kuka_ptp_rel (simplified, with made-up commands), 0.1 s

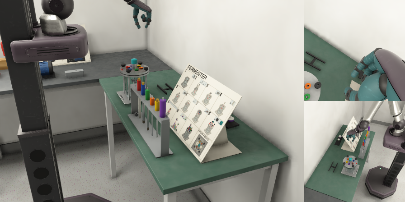R joints 5 30 52 120 89 -39 -72, 448 248 423, 1 5 -100, 100 7 1, 11, tips 16 28 123, 16 66 124, 6 43 73, -10 40 66, -22 39 59. Torso joints 978. Base. Camera 75 -1169 711, 26 86 -43, 96 -28 0

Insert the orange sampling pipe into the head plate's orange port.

PTP_REL {A1 4.04, A2 1.12, A3 -0.67, A4 1.24, A5 -6.64, A6 3.05, A7 2.24}
GRIP(17.5)
